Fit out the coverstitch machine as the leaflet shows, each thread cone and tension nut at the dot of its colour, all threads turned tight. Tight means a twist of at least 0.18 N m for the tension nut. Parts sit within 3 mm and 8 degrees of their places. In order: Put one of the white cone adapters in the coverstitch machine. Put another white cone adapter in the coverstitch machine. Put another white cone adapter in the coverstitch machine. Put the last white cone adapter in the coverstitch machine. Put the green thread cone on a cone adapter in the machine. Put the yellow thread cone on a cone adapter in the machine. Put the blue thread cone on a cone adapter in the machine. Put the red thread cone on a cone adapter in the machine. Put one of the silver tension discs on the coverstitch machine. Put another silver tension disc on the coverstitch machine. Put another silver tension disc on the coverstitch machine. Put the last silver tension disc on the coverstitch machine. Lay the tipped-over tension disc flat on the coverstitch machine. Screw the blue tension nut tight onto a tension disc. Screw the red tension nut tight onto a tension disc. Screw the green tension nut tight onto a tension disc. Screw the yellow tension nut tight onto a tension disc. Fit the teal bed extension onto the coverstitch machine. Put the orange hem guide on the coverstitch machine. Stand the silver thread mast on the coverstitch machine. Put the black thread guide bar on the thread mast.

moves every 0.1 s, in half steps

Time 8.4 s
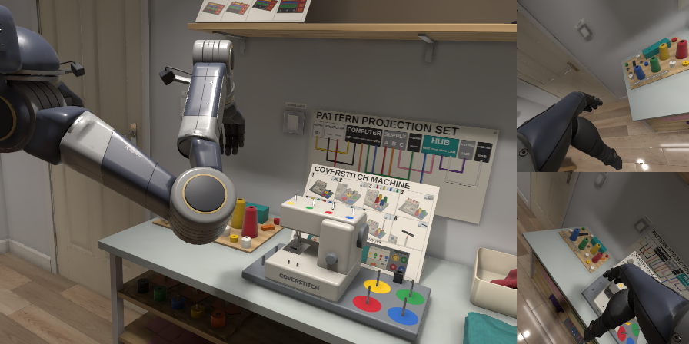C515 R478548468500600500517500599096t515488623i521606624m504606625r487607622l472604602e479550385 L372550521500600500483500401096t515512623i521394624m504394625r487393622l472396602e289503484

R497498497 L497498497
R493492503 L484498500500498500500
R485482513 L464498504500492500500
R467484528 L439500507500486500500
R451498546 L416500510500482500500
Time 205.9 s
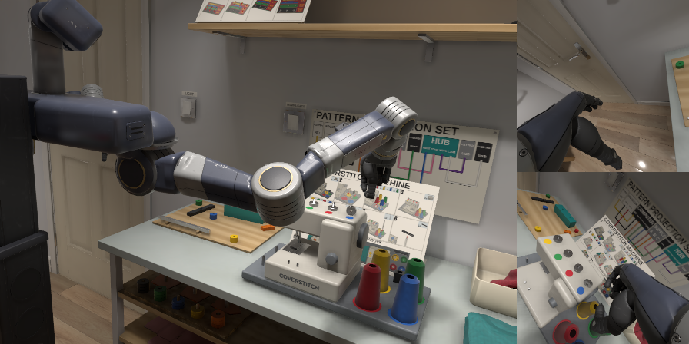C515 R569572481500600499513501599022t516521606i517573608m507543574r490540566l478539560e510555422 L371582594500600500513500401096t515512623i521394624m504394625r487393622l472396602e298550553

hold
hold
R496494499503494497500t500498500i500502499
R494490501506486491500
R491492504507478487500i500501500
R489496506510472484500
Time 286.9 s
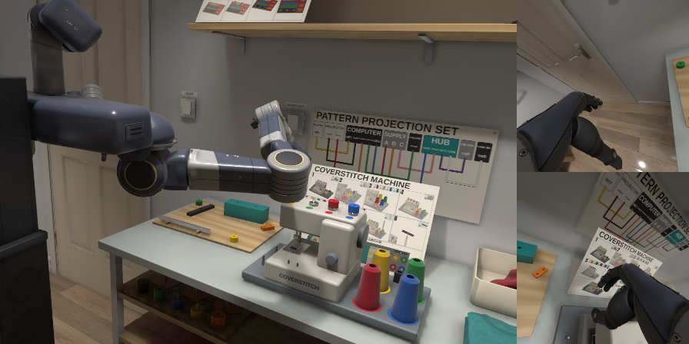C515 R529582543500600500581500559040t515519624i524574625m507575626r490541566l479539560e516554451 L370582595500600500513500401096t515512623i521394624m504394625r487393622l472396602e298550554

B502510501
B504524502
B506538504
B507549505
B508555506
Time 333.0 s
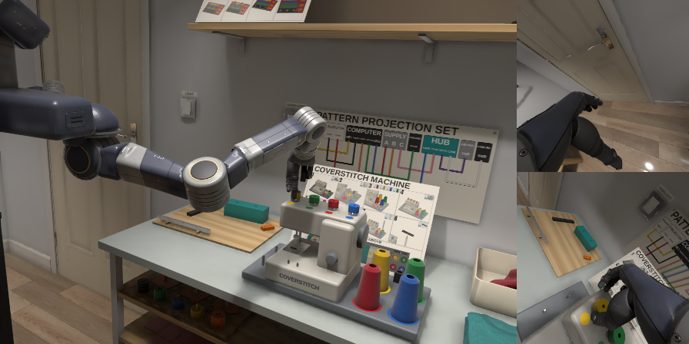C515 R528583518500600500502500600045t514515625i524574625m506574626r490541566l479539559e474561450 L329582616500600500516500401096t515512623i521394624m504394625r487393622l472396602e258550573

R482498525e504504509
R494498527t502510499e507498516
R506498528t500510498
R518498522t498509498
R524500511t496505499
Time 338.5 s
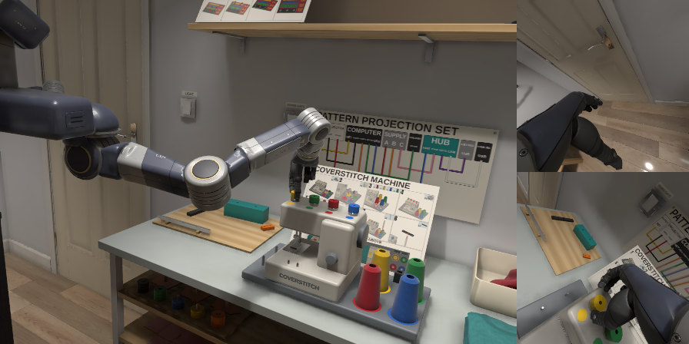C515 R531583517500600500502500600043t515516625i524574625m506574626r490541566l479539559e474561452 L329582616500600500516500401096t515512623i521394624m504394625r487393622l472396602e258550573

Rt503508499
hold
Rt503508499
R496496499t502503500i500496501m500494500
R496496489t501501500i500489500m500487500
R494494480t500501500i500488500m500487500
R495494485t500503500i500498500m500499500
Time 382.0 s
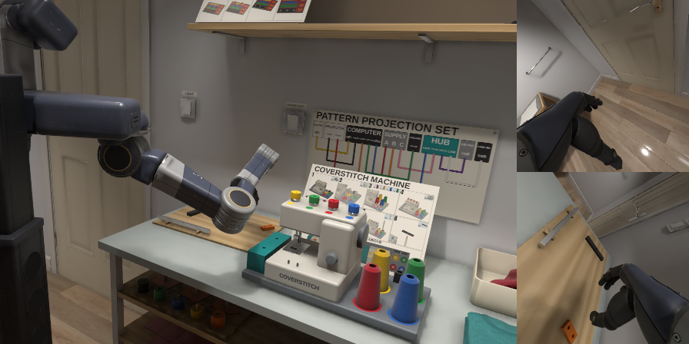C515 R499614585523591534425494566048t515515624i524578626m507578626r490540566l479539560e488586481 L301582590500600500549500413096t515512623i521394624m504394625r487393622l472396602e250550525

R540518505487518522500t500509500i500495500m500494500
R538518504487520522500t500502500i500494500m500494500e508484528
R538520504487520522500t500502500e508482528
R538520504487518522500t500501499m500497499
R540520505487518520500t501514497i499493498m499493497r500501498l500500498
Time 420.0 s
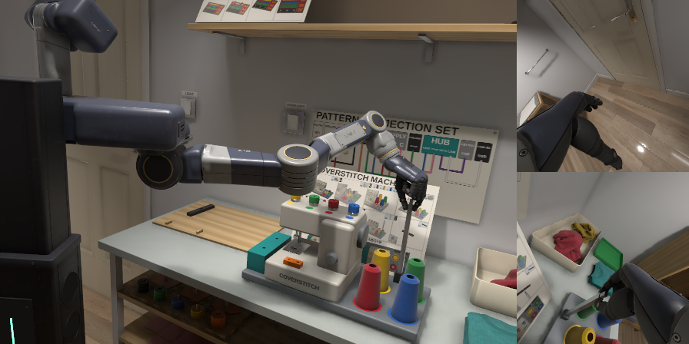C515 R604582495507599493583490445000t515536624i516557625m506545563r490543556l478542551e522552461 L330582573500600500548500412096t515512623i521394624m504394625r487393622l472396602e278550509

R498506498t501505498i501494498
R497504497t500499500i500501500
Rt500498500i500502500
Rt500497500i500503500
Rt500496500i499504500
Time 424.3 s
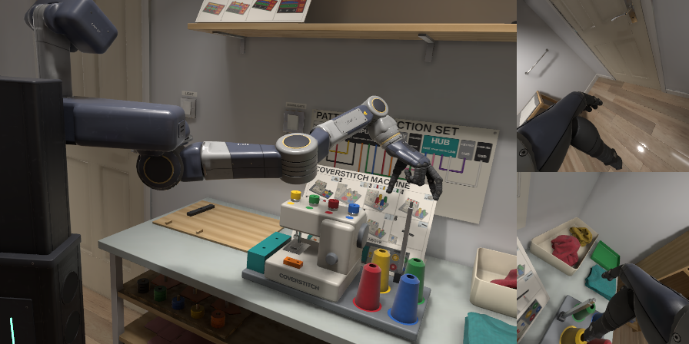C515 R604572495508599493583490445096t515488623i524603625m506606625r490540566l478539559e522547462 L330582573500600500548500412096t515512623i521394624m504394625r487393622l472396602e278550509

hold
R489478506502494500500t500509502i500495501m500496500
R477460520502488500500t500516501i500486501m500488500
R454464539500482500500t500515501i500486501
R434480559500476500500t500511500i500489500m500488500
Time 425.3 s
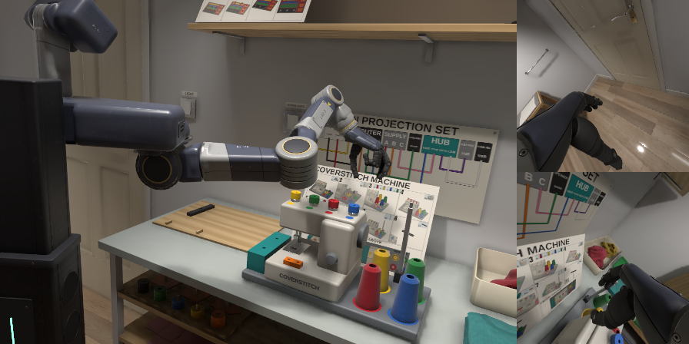C515 R580567518509599496597490478049t515516625i524579626m506580626r490540566l478539559e522549458 L330582573500600500548500412096t515512623i521394624m504394625r487393622l472396602e278550509

R431514563502464502500t501503499i500498499m500498499
R434512559502464502500t501500500i500496500m500497500e501510504
R436510556502462502500t500501500i500497500m500498500
R439510552500464500500t500508499i500493499m500493499r500500498l501501499
R441510553500464500500t500502500i500499500m500499500r500500501l501500500
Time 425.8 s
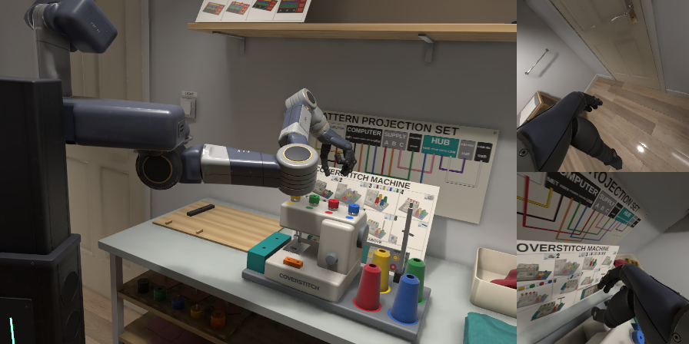C515 R560571537509600500598491517032t515523624i524569625m506571625r490540566l478539559e522553460 L330582573500600500548500412096t515512623i521394624m504394625r487393622l472396602e278550509

R441510553500464502500m501500500r500500501
R442508551502464502500m500501501r500500501l500500501
R442508549502464500500e501508515
R442508549502462500500e501508515
R444506549500462502500e501508525
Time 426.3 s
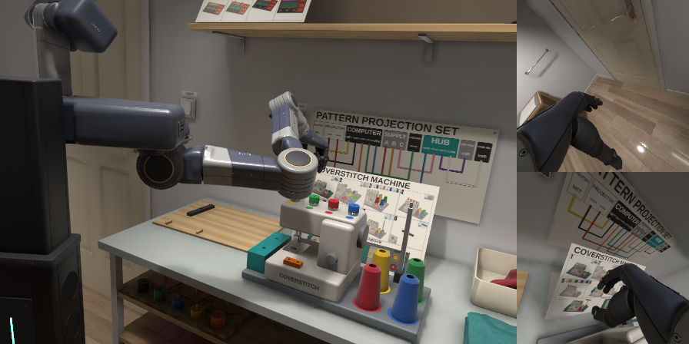C515 R546574551508600503588492547032t515523624i524570626m506570626r490540566l479539560e522556464 L330582573500600500548500412096t515512623i521394624m504394625r487393622l472396602e278550509

R446506548500464502500e501510525
R446508548502464500500e499510522
R446508548502464500500
R446506548502464500500
R446508548500464500500
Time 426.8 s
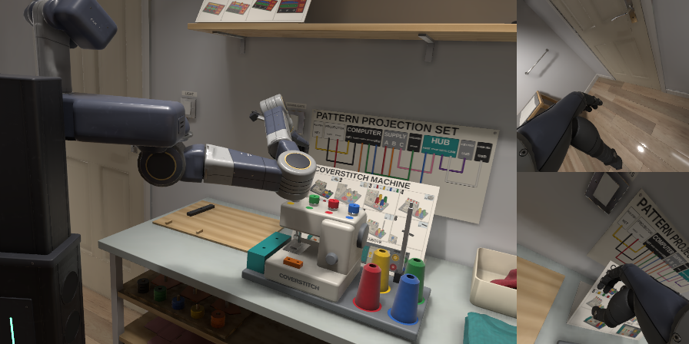C515 R529577566505600506563492577032t515523624i524570626m506570626r490540566l479539560e522559472 L330582573500600500548500412096t515512623i521394624m504394625r487393622l472396602e278549508

R448506548500464500500
R448506548502464502500
R446508548502464500500
R446510548502464500500e493508539
R446510548502464500500e493504539
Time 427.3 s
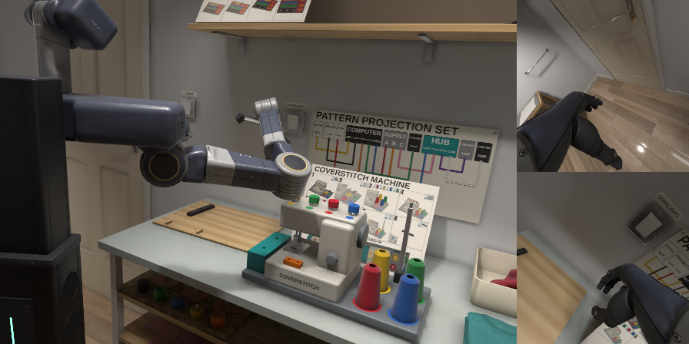C515 R514579581503600507533492594033t515523624i524570626m506570626r490540566l479539560e521562482 L330582573500600500548500412096t515512623i521394624m504394625r487393622l472396602e278549508

R446510548502464500500
R445512547502464500500
R445514547502464500500
R443516545502464500500
R441520544500464500500
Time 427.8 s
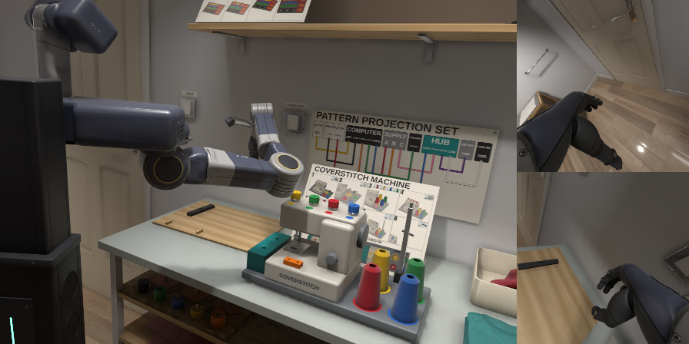C515 R499584594500600509498491600033t515523624i524570626m506570626r490540566l479539560e517565494 L330582573500600500548500412096t515512623i521394624m504394625r487393622l472396602e278550509

R439522544500464500500e477510548
R438526541502464500500e475510550
R436530541502464500500e471516547
R434534539502464500500e468514550
R431536536502464500500
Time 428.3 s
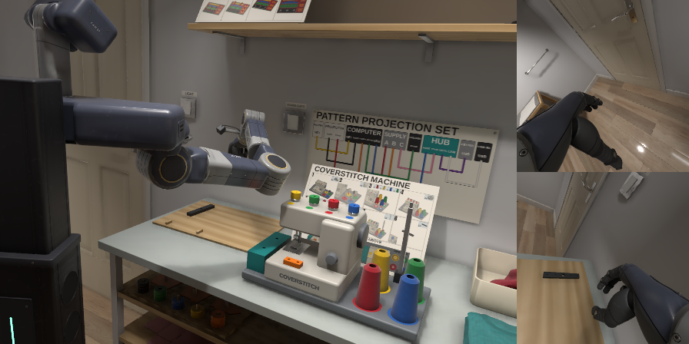C515 R481592607496600508464491593033t515523624i524570626m506570626r490540566l479539560e510568508 L330582573500600500548500412096t515512623i521394624m504394625r487393622l472396602e278550508

R427542535502464500500
R425548533502464500500
R424554530502464500500
R424564528502466500500
R429570525502468500500e445518543
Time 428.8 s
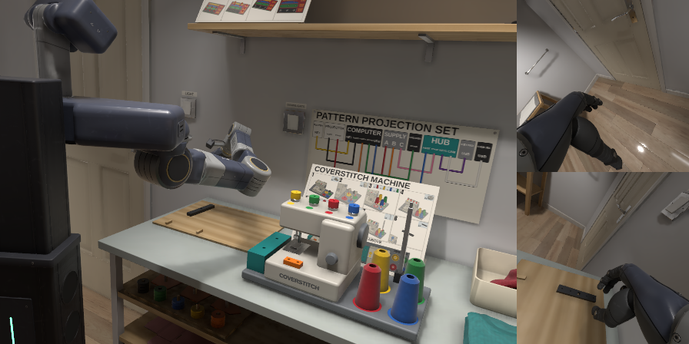C515 R460607616493600507434490575033t515523624i524570626m506570626r490540566l479539560e497575521 L330582573500600500548500412096t515512623i521394624m504394625r487393622l472396602e278550508

R438576519502470500500
R450578513502474500500
R470568508502482500500
R487548501502488500500
R497524497
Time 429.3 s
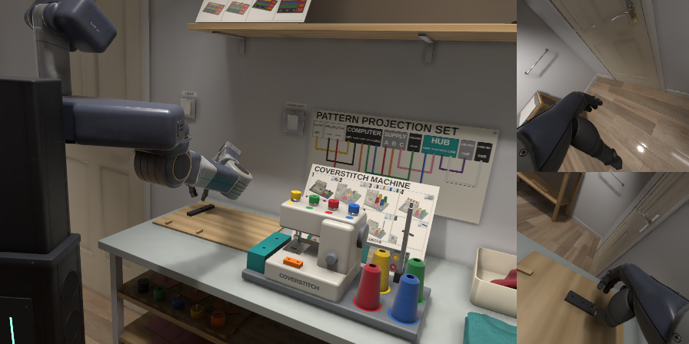C515 R449626620491599506420489559033t515523624i524570626m506570626r490540566l479539560e485580528 L330582573500600500548500412096t515512623i521394624m504394625r487393622l472396602e278550508

hold
R500498498
hold
R500500498
R504514499
R506528499498498498500
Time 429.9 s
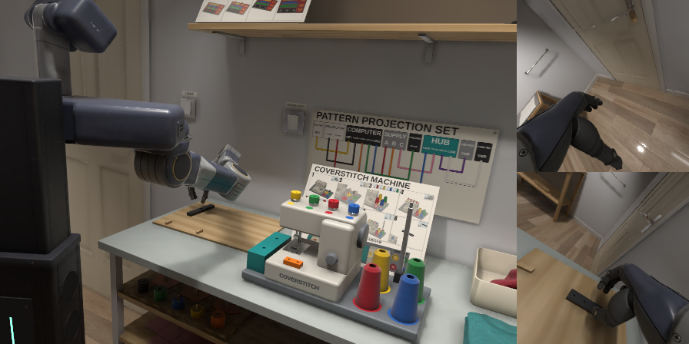C515 R449628620491599507419489558033t515523624i524570626m506570626r490540566l479539560e484581528 L330582573500600500548500412096t515512623i521394624m504394625r487393622l472396602e278550508

R504534499
R500536498500500500500
R500534498
R501526496
R501514496
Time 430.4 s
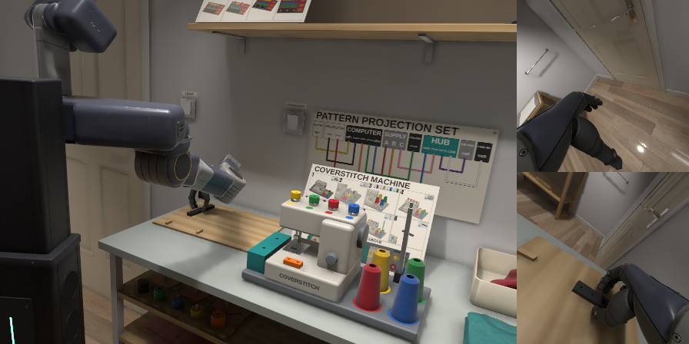C515 R449638621492600506419490558033t515523624i524570626m506570626r490540566l479539560e480584529 L330582573500600500548500412096t515512623i521394624m504394625r487393622l472396602e278550508

hold
hold
Rt500505500i500495500m500495500
Rt500512500i500488500m500488500
Rt500506499i500497499m500497499
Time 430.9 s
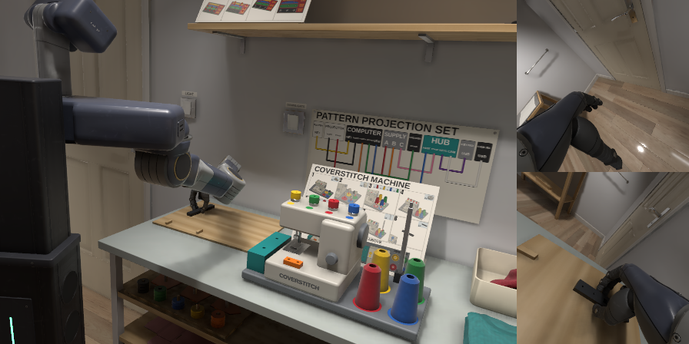C515 R449638621492600506419490558020t515529625i524563626m506563626r490540566l479539560e480584529 L330582573500600500548500412096t515512623i521394624m504394625r487393622l472396602e278550508

Rt501513497i499494498m500494497r500500497l500500498
Rt501519494i499492497m500493496l501500497
Rt501519494i499490497m500490496r500500497
Rt501517494r500500497l501501497
Rt502517494r500500497
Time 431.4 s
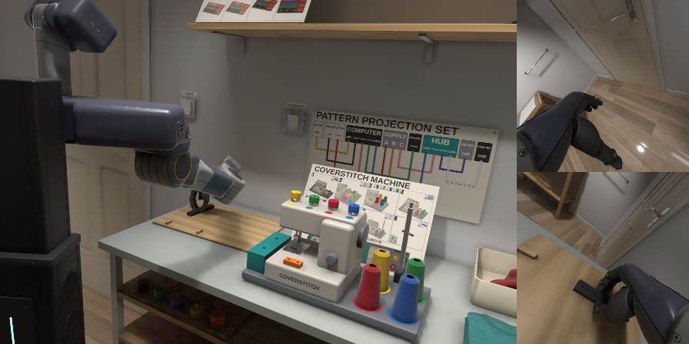C515 R449639621492600506419490558017t515531624i524563625m507563625r490540563l479539556e480584529 L330582573500600500548500412096t515512623i521394624m504394625r487393622l472396602e278550508

Rm499491497l500500498
Rr500500497l500500498
hold
Rr500501497l500501498
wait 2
R503498497t501518494r500501499l500501498
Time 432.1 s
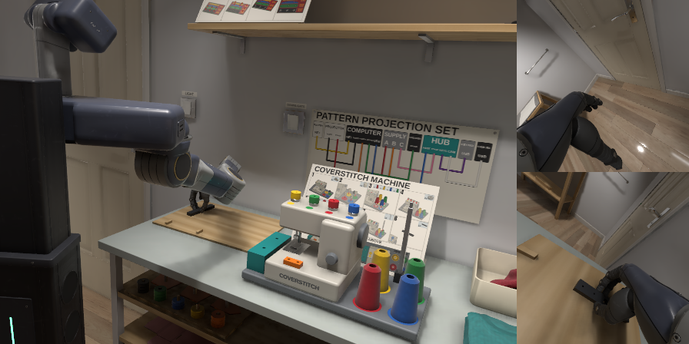C515 R449639621492600506419490558017t516531624i524563625m506563625r490541558l478541552e480584529 L330582573500600500548500412096t515512623i521394624m504394625r487393622l472396602e278550508

hold
hold
Rr499501499
hold
R503486497
R507462497e512482501
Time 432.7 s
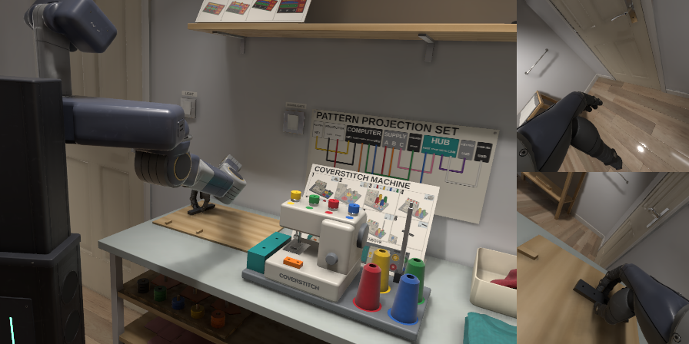C515 R450637621492600506419490558017t515531624i524563625m506563625r490542556l478542551e481584528 L330582573500600500548500412096t515512623i521394624m504394625r487393622l472396602e278550508

R520436494500502500500e525474497
R538420488500506500500e537472490
R555414483500508500500e543470481
R566416480500512500500e545468483
R572422479500514500500e544468477
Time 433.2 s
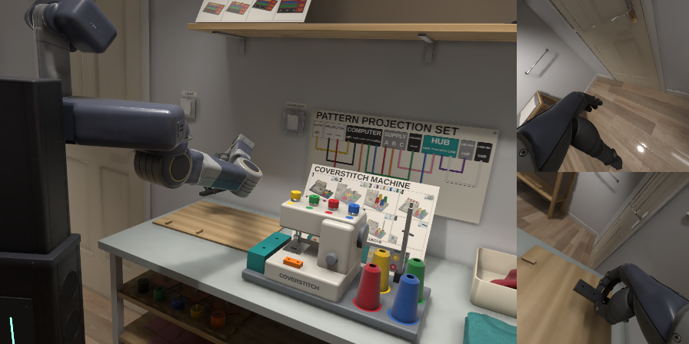C515 R464615617493600507424490564017t515531624i524563625m506563625r490542556l478542551e492577524 L330582573500600500548500412096t515512623i521394624m504394625r487393622l472396602e278550508

R577426476500516500500
R580430473500518502500
R580434471500518500500
R581438467500520500500
R582440463500522500500
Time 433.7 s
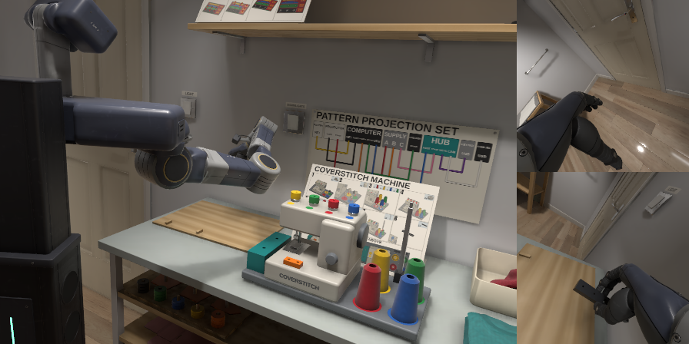C515 R484598611494599508435490576017t515531624i524563625m506563625r490542556l478542551e504570515 L330582573500600500548500412096t515512623i521394624m504394625r487393622l472396602e278550508

R583442459500522500500e537470461
R582444455500522500500
R581448450500522500500
R580452446500524500500
R578456442500526500500
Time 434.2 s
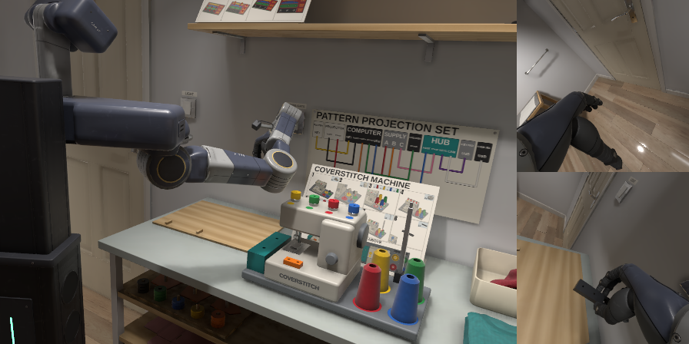C515 R510582597496599510456489589017t515531624i524563625m506563625r490542556l478542551e514565501 L330582573500600500548500412096t515512623i521394624m504394625r487393622l472396602e278550508

R577458437500526500500e527482442
R578462433498524500500e523482444
R576464433498524500500e518484445
R576468433500526500500e516488446
R577472429500526500500e514490448
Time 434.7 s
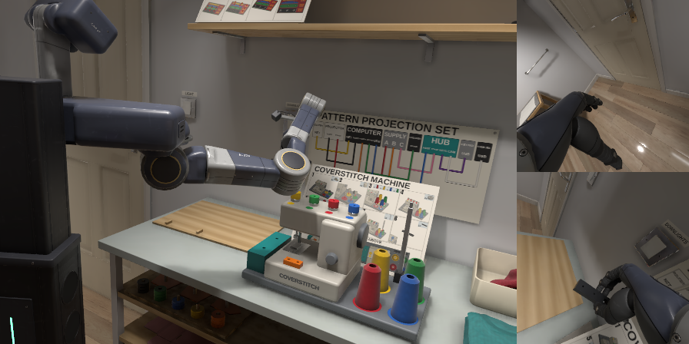C515 R532573578498599510480490597017t515531624i524563625m506563625r490542556l478542551e520561485 L330582573500600500548500412096t515512623i521394624m504394625r487393622l472396602e278550509

R578476427500526500500e511490449
R577476429500526498500e507490448
R575478429500526498500e506488454
R576480427500526500500e504488456
R576484425500524500500e501490457
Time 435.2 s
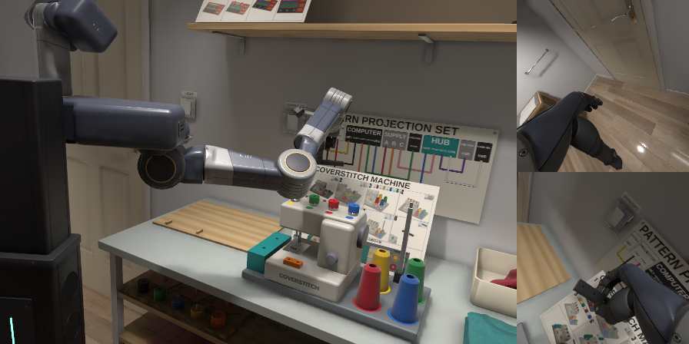C515 R554567558501599511505489599017t515531624i524563625m506563625r490542556l478542551e522558471 L330582573500600500548500412096t515512623i521394624m504394625r487393622l472396602e278550509

R574486424498524500500e500486461
R573486422498524500500
R571486419500524498500
R569486419500522498500
R566488416500522500500
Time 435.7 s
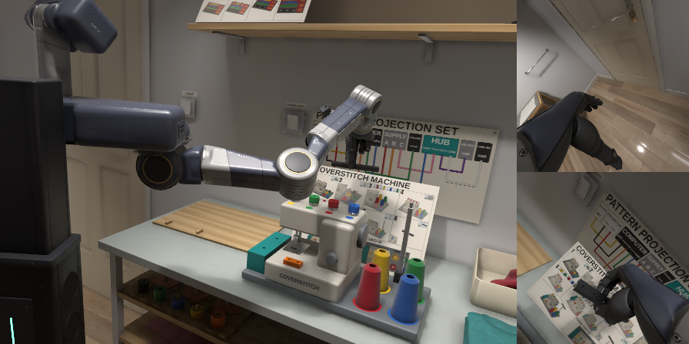C515 R575564537503599510527489596017t515531624i524563625m506563625r490542556l478542551e522555460 L330582573500600500548500412096t515512623i521394624m504394625r487393622l472396602e278550509

R564488414500522500500e496482471
R563490411500520500500e496480472
R559492411500518498500e495484474
R557492410498518498500e494484480
R555496410498516500500e496482491
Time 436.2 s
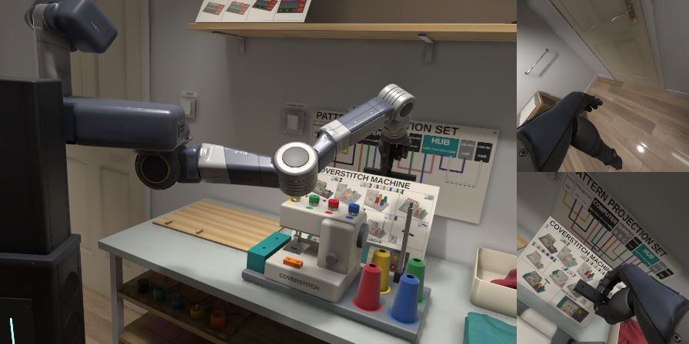C515 R593562512505599509544490589017t515531624i524563625m506563625r490542556l478542551e521551453 L330582573500600500548500412096t515512623i521394624m504394625r487393622l472396602e278550509

R552500411500514500500e497476493
R543506426500510498500
R530512447500508498500
R515512469
R503506486
